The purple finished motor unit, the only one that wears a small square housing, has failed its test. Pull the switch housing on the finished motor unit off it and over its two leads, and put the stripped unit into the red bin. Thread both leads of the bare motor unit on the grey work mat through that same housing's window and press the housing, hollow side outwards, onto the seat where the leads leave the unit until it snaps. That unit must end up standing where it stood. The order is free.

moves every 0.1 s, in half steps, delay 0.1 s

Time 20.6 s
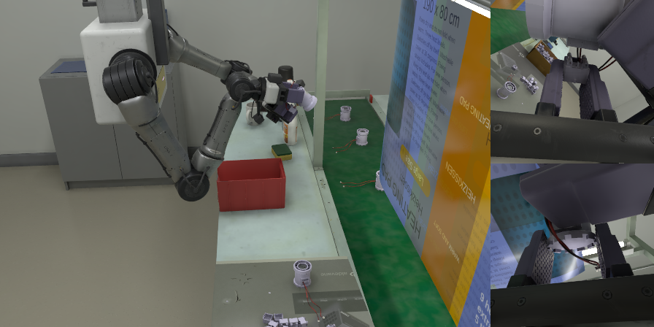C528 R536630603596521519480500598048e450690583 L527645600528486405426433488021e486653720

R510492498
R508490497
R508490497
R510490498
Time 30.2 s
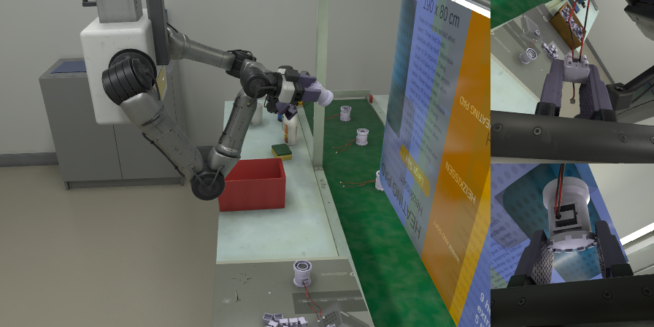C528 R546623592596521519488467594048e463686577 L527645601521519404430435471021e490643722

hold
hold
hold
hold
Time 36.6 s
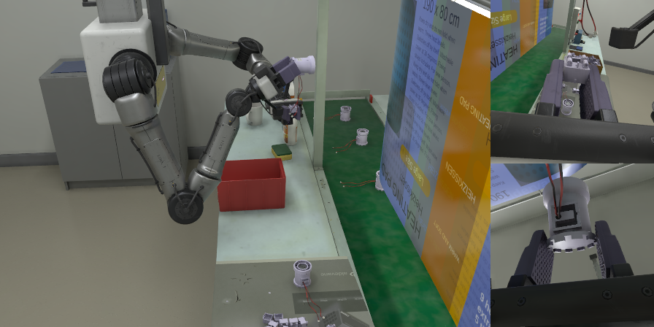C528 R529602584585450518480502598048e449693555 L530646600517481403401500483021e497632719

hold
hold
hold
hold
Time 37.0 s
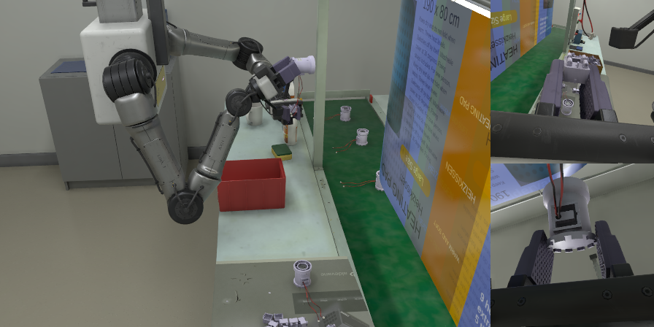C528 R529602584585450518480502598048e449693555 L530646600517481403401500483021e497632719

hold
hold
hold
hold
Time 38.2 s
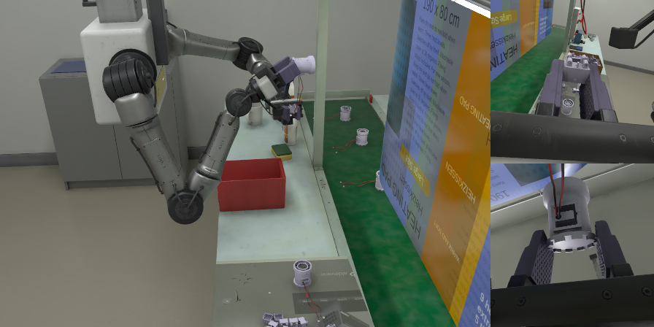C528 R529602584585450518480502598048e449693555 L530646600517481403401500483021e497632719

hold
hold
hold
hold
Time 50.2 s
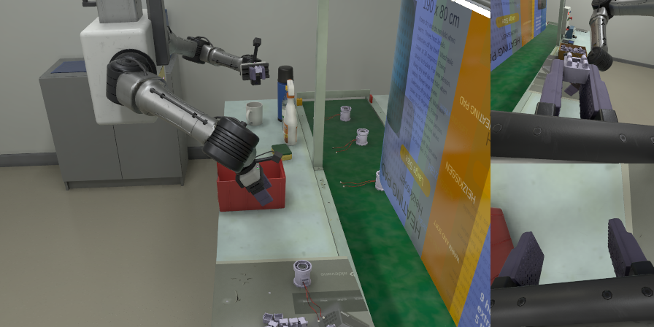C528 R509701573552585499498500400072e487622502 L507633656515482403401502485021e444638764

R523538435494530486500 L520538383496496500500
R523540435495530487500 L517548384
R521538435495532487500 L514556385500496500500
R522538433495532488500 L514562385500496500500
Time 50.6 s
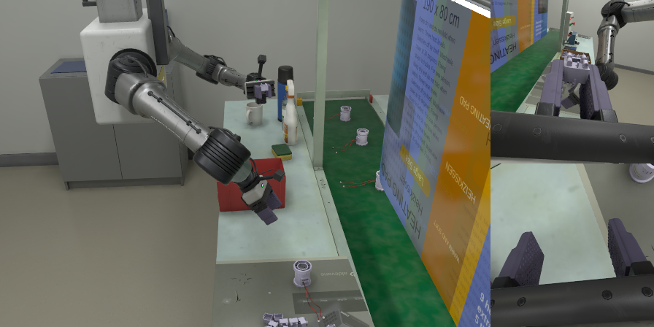C528 R514710559558580483475498403072e481627499 L511641631516479404402502483021e459654748

R521538435495530488500 L515566387502496501500
R521538435494530486500 L514568389501496503500
R521536435494532486500 L514568389501494503500
R521536435495532487500e497520505 L513568388
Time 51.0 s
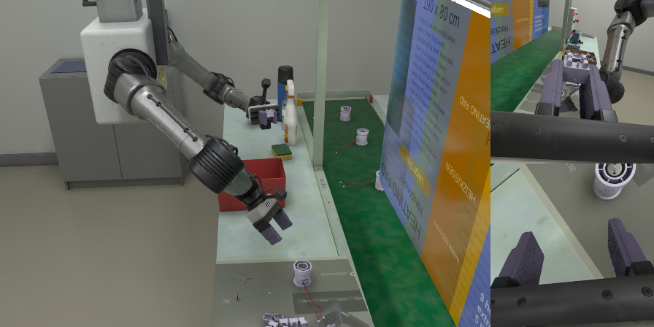C528 R519718545560573466454497411072e478632498 L514654607519478404402501480021e467668727

R521538435495530487500 L513566386504496502500
R521538435495530488500 L514566389504496502500
R518534440495528488500 L514562398504496502500
R511522463497518492500 L508544435e496516431
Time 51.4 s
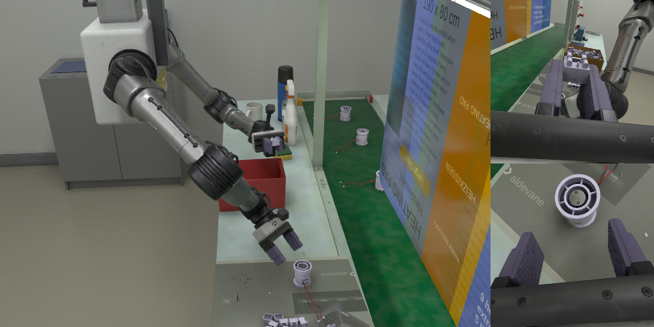C528 R524726531557566451435499424072e477637499 L517667583522480405403500477021e469679703

R502508487 Le501502476
L503506504
R500500504
hold
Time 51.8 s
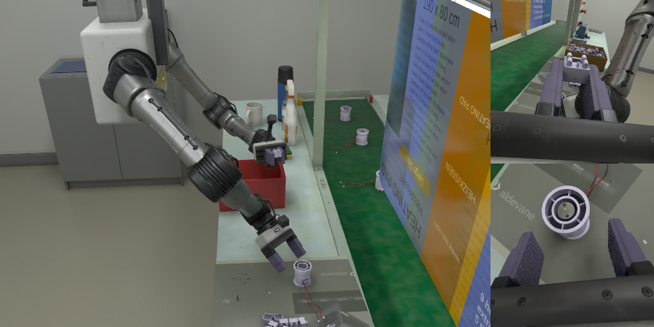C528 R524728528556564447431501428072e477639500 L517671578523481405403500477021e468681694

hold
R500500500
hold
R501500498
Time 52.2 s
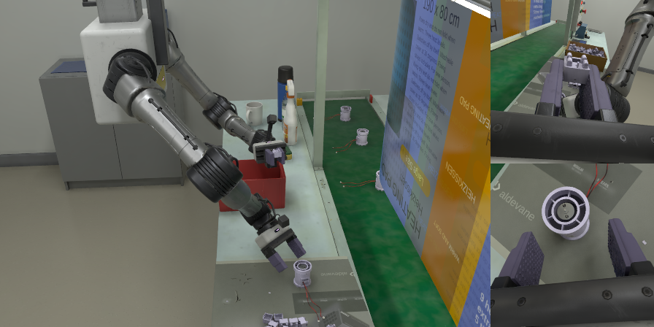C528 R525727528556564447431501428072e477639499 L517671578523481405403500477021e468681694

hold
hold
hold
R509516495
R516532490497502501500
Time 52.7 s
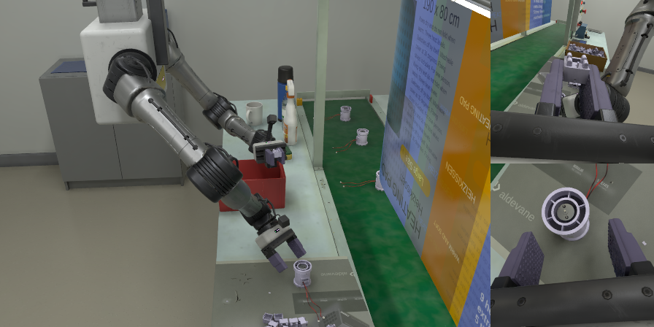C528 R525727527556564447431501428072e477639499 L517671578523481405403500477021e468681694

R519536489
R516532490
R512526488
R509520491
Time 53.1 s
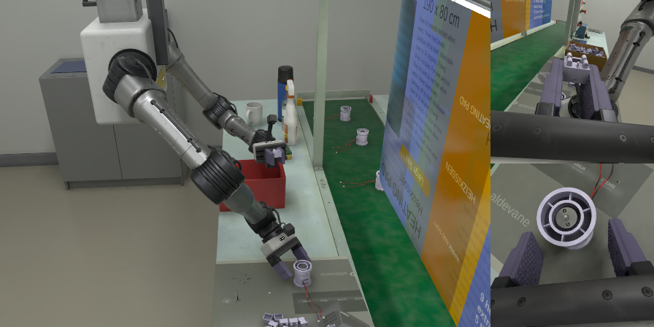C528 R528734525555564446430499428072e478643503 L517671578523481405403500477021e468681694

R507510495
hold
hold
R500498500500500500460
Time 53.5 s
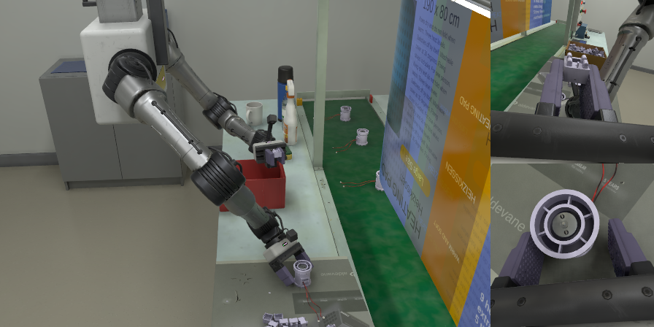C528 R530737524555564446430499428072e478644504 L517671578523481405403500477021e468681694

R500498500500500500460
R500500500500500500460
R500500500500500500460
R500500500500500500460
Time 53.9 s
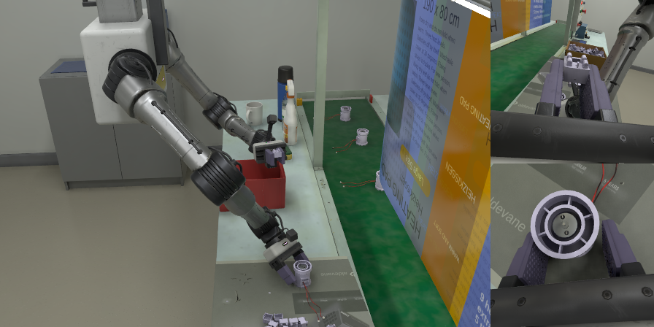C528 R530737524555564446430499428056e478644504 L517671578523481405403500477021e468681694

R500500500500500500460
R500500500500500500460
R500500500500500500490
R500500500500500500490
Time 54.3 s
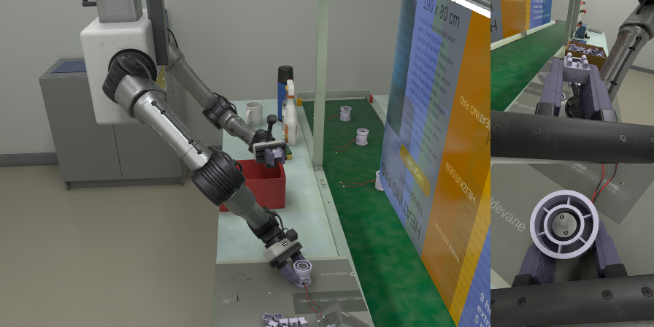C528 R530737524555564446430499428041e478644504 L517671578523481405403500477021e468681694

R500500500500500500490
hold
hold
hold
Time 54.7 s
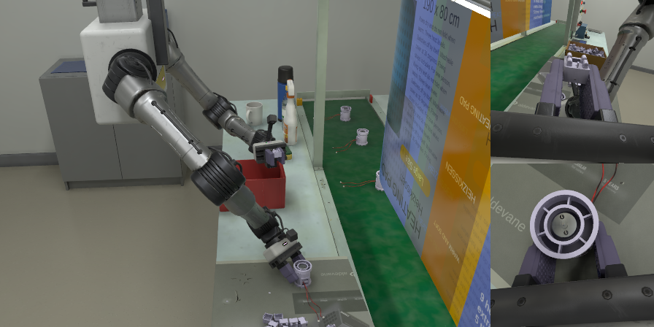C528 R530737524555564446430500428041e478644504 L517671578523481405403500477021e468681694

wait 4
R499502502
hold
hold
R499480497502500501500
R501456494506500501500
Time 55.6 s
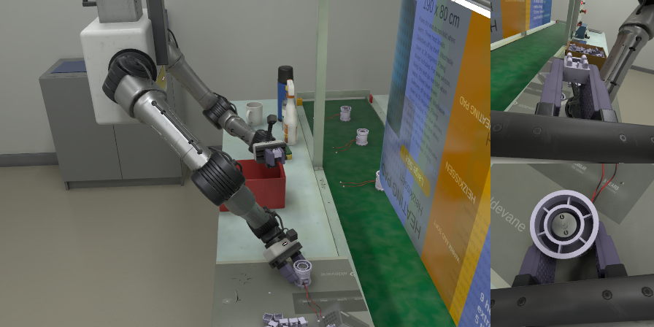C528 R530737524555564446430499428041e478644504 L517671578523481405403500477021e468681694

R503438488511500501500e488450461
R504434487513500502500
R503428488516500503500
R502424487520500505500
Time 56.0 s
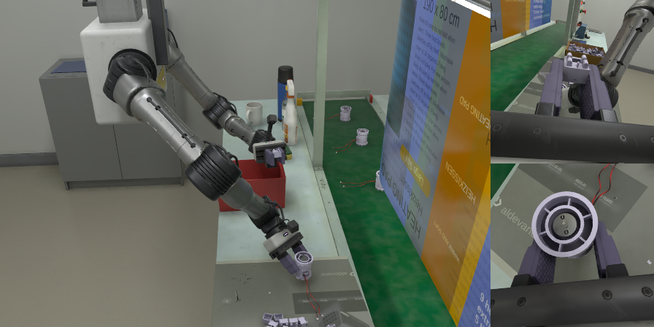C528 R530726522554568450430504428043e475635497 L517671578523481405403500477021e468681694

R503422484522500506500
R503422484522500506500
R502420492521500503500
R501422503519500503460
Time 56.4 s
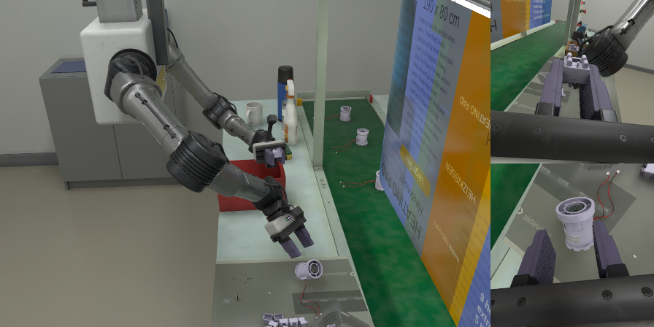C528 R530709519551577461430511430041e467623486 L517671578523481405403500477021e468681694

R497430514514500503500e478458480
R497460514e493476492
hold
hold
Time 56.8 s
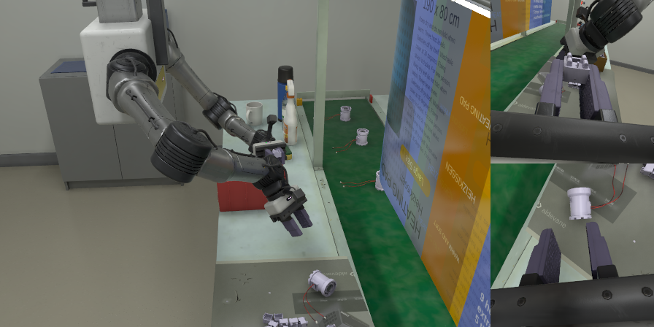C528 R530695521550581469430518431031e462615482 L517671578523481405403500477021e468681694

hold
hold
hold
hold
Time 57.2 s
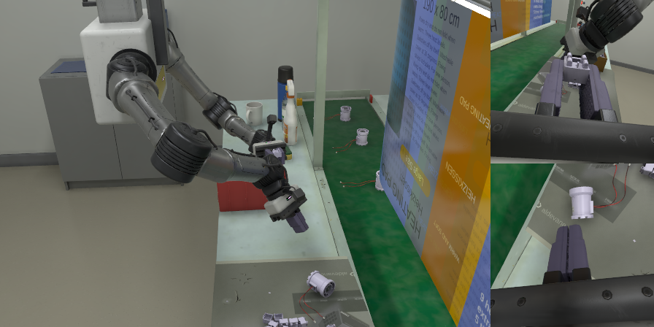C528 R530696521550581469430517431000e462616482 L517671578523481405403500477021e468681694

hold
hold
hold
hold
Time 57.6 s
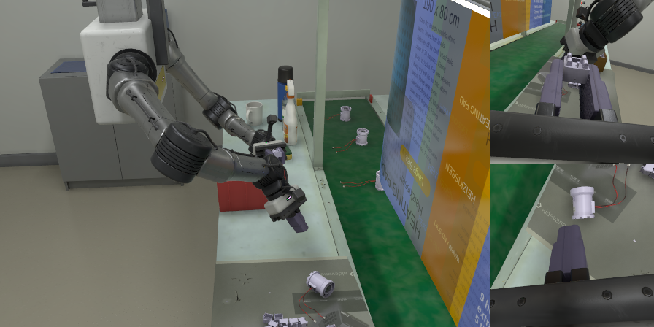C528 R530696521550581469430517431000e462616482 L517671578523481405403500477021e468681694

hold
R517528484510504520540
R536556468520508541540
R547566463525510548540
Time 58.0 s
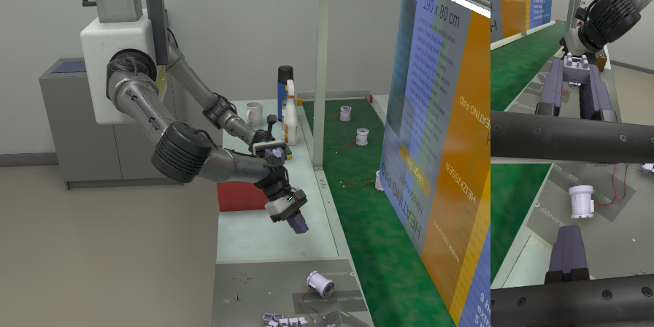C528 R531698520545584471428515432000e463616482 L517671578523481405403500477021e468681694

R546566465528508547540
R540568468533504545540
R537568469536500540540
R531560473533498532540
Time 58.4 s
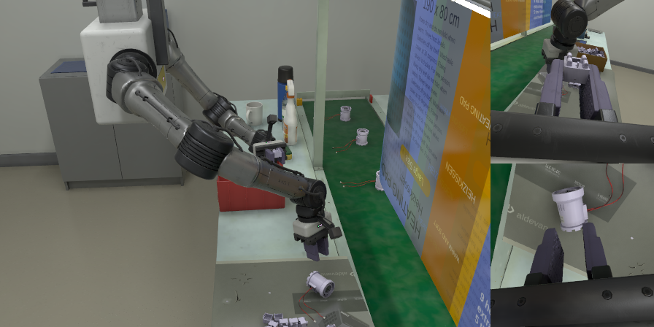C528 R541712512512599488422502438029e474619490 L517671578523481405403500477021e468681694

R526550479528498525536
R522544482525498521500
R515532487521498517500
R505516494
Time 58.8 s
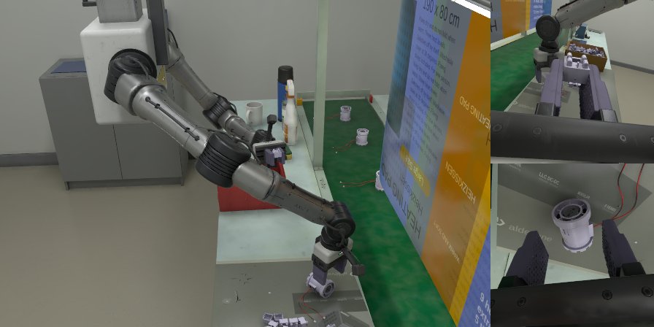C528 R547724508491599510422500437065e483632502 L517671578523481405403500477021e468681694

R502504496
hold
hold
R496520503
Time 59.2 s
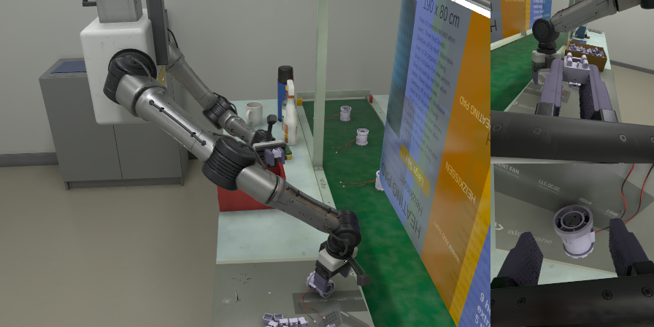C528 R547726507488598515423500437074e485636506 L517671578523481405403500477021e468681694

R494540504
R492550507
R494544508
R496536505
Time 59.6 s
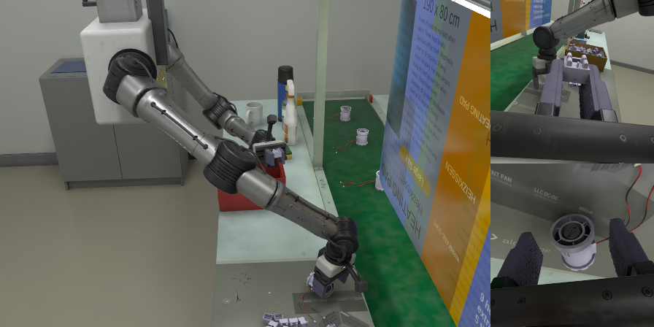C528 R546732508488598515423500436074e485641510 L517671578523481405403500477021e468681694

R496528503
R499516502
R499506502
hold
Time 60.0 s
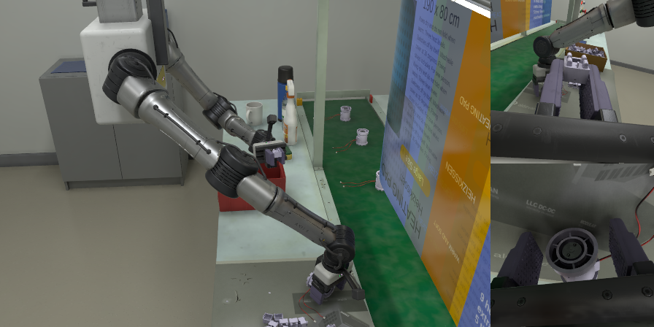C528 R546739509488598515423500437074e486646514 L517671578523481405403500477021e468681694

R501500498500500500460
R501500498500500500460
R499500502500500500460
hold
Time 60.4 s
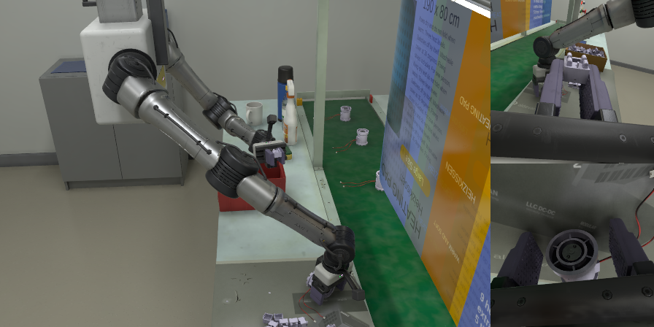C528 R546739508488598515423500437074e486646514 L517671578523481405403500477021e468681694

R501500498500500500460
R501500498500500500460
R500500500500500500460
R499500502500500500490
